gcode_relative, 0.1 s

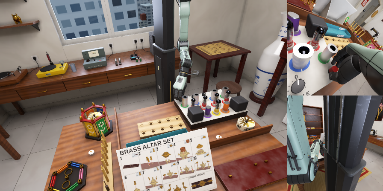R -175 -404 95, 0 0 -100, -84 -55 0, 26, tips 20 33 148, 31 79 150, 8 79 150, -13 48 80. Base. Camera -710 -1263 818, 22 80 -56, 94 -33 -10

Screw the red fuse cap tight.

G91 G1 X0.1 Y0.0 Z-0.5 A-0.2 B0.3 C-1.0 S22.9
M100 (thumb) 0.5 3.8 0.2
M100 (index) 0.1 -3.4 -0.6
M100 (middle) 0.0 -3.8 0.1
